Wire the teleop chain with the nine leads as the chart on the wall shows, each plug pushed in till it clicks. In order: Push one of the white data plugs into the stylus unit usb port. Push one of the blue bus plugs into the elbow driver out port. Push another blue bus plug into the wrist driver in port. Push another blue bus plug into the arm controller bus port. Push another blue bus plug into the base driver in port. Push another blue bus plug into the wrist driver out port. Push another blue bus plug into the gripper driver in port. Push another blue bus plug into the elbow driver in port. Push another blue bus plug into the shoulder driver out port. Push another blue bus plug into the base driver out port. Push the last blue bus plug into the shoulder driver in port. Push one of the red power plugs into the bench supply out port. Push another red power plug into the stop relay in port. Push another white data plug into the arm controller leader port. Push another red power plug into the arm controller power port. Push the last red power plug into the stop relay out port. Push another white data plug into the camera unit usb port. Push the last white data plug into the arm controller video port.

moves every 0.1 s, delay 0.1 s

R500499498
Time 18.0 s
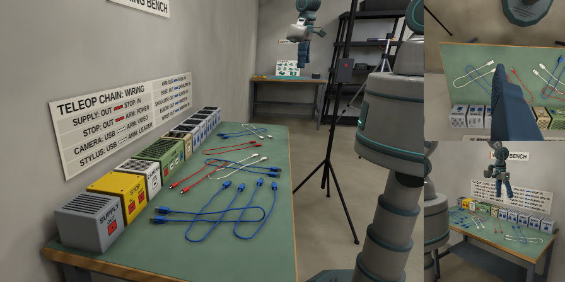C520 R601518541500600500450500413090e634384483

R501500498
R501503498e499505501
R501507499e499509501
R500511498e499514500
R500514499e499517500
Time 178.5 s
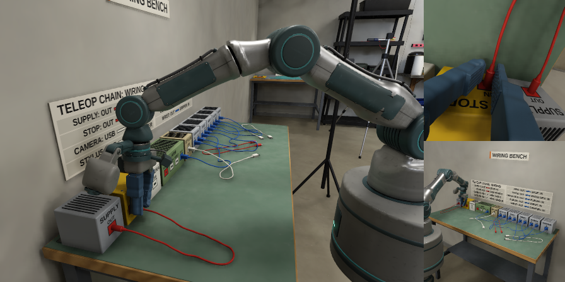C520 R452598385496599485473485405016e544500401

R510462503500503500500
R522463516500512500503
R533475534499522500505
R540488547498529501500
R543497552498533501503
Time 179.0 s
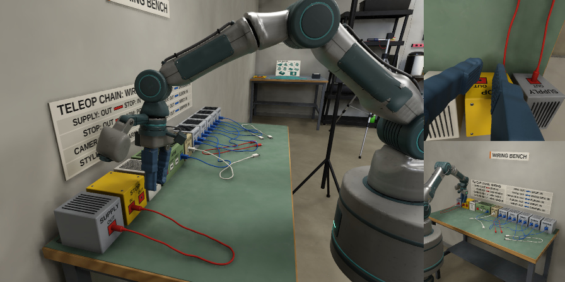C520 R464584398490599486447483417021e558480407

R544501554499534501500
R544501554499534501500
R545501554499534501500
R545502555500534501505
R544502555500533501500
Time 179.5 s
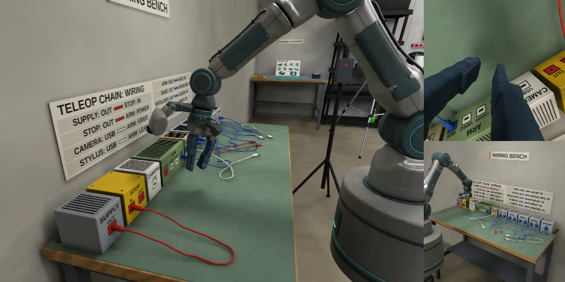C520 R488585427480598492408479466028e577465417

R544502555500533501500
R545502556501534501500
R545502556501534501505
R545501555501534500500
R545501556502534500503
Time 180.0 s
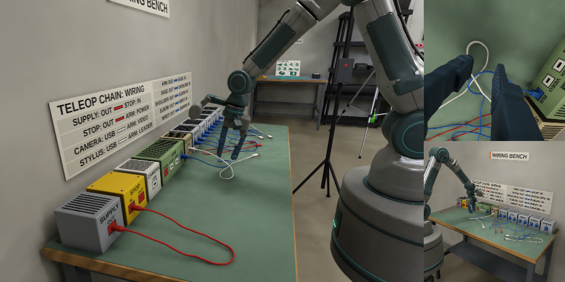C520 R510586453476597504405476521033e589459423

R544502556503534501500
R545502556502534501500
R545502556502534500500
R543505554503533500503
R535514544503526500500
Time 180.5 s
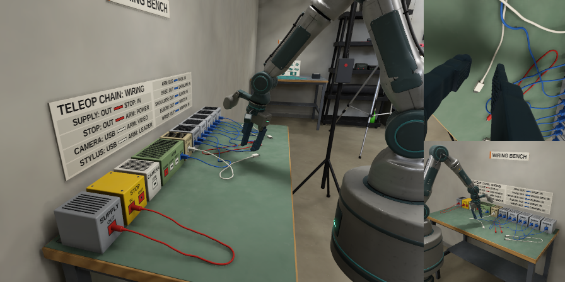C520 R535588482481596519437474573039e599456430

R525522531502518499500
R513517516502510499500
hold
hold
R500498500
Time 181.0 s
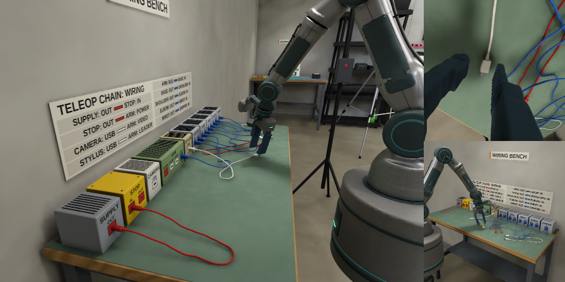C520 R544595493486596525456472585039e598459437

R499501501500499499484
R498510502500497499500
R496518503500496500500
R497518502500497500500
R499513500
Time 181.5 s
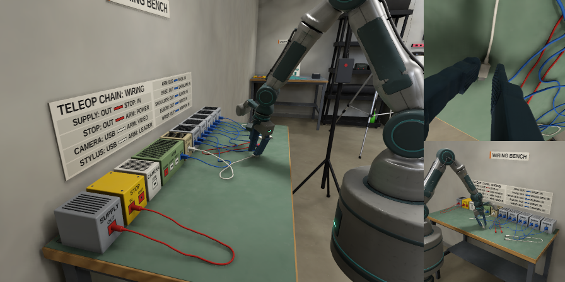C520 R542601494486596524452472583023e594462441

R501509499
R501506499500500501496
R501504499
R501503499
R501504499
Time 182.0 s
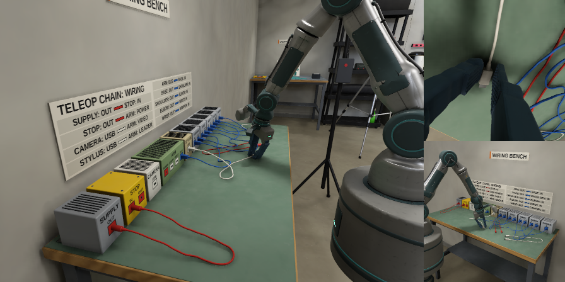C520 R542605494486596524452472583019e592464443

R501502499
R501502499
R501502499500500500482
hold
hold
hold
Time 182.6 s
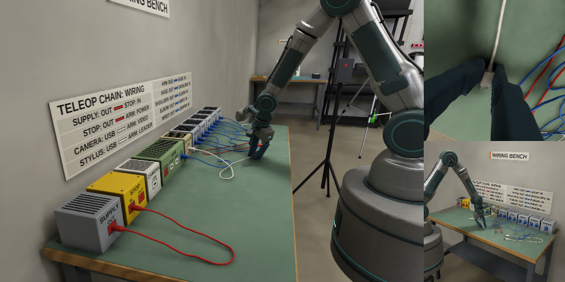C520 R543605494486596524452473583016e592464443

hold
hold
R500483500
R498464498500498500500
R491455490500489500500
